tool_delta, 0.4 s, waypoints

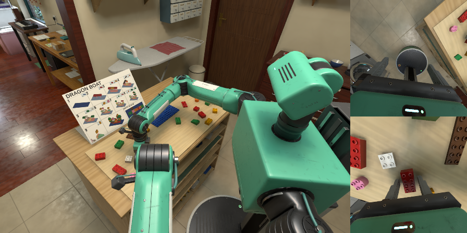R -149 765 598, 0 100 0, 6 0 100, 50. L -34 539 242, 0 100 0, 0 0 100, 110. Base. Camera 792, 2 65 76, 100 -3 0

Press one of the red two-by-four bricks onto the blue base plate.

R500500501500500501471 L500500500 B500500500
